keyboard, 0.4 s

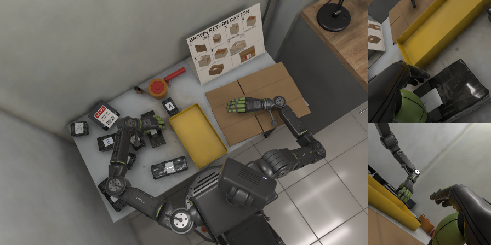R 177 1410 478, -83 55 3, -55 -82 -17, 96, tips 15 -11 122, 21 106 124, 4 106 125, -13 107 122, -28 104 102. L -251 1456 391, 0 100 -1, -94 0 -35, 96, tips 15 9 124, 21 -103 125, 4 -103 125, -12 -103 122, -28 -102 103. Base. Camera 1482, -6 96 28, 100 6 0

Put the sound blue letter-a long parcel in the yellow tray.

R> thumb 0 4 1 L> f13
